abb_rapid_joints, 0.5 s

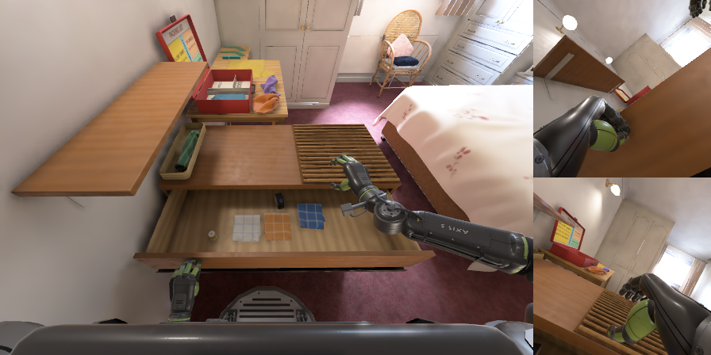R joints 45 71 -80 122 -36 -41 119, 499 -234 844, 64 27 -72, 75 0 67, 60, tips 15 9 125, 21 84 126, 4 85 126, -13 85 121, -28 87 109. L joints -42 14 -9 89 21 53 -11, 261 238 634, 87 0 -49, -49 0 -87, 0, tips 13 -40 124, 21 -47 124, 4 -49 124, -13 -51 122, -27 -53 109. Torso joints 343. Base. Head 0 50. Camera 92 -1 1307, 65 0 -76, 0 -100 0
T_ROB_R: MoveAbsJ [45.2,70.9,-79.6,121.5,-36.3,-41.2,119.0], vmax, fine, tool0;
T_ROB_R: g_MoveTo 60.0;
T_ROB_R: Set_thumb [15.0,9.4,124.6];
T_ROB_R: Set_index [21.0,84.2,125.7];
T_ROB_R: Set_middle [3.6,84.5,125.6];
T_ROB_R: Set_ring [-12.7,85.0,121.2];
T_ROB_R: Set_little [-28.0,86.5,109.3];
T_ROB_L: MoveAbsJ [-41.7,13.9,-9.1,89.2,21.1,52.6,-11.0], vmax, fine, tool0;
T_ROB_L: g_MoveTo 0.0;
T_ROB_L: Set_thumb [13.1,-39.9,124.5];
T_ROB_L: Set_index [21.0,-47.5,124.3];
T_ROB_L: Set_middle [4.1,-48.8,124.0];
T_ROB_L: Set_ring [-12.7,-51.3,121.7];
T_ROB_L: Set_little [-27.3,-52.8,109.4];
Set_torso [342.6];
Set_base [0.0,0.0,0.0];
Set_head [0.0,50.0];

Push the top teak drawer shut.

T_ROB_R: MoveAbsJ [45.2,70.8,-79.6,121.4,-36.2,-41.2,118.9], vmax, fine, tool0;
T_ROB_R: Set_thumb [15.1,9.1,124.6];
T_ROB_R: Set_index [21.0,84.8,125.7];
T_ROB_R: Set_middle [3.7,84.7,125.6];
T_ROB_R: Set_ring [-12.6,85.2,121.2];
T_ROB_R: Set_little [-27.9,86.5,109.3];
T_ROB_L: MoveAbsJ [-38.5,13.7,-8.9,88.8,21.4,49.8,-11.1], vmax, fine, tool0;
T_ROB_L: Set_thumb [14.1,-44.8,122.4];
T_ROB_L: Set_index [21.2,-49.7,125.7];
T_ROB_L: Set_middle [4.0,-50.5,124.4];
T_ROB_L: Set_ring [-12.7,-51.2,121.7];
T_ROB_L: Set_little [-27.2,-53.5,109.3];
Set_head [-0.1,50.1];
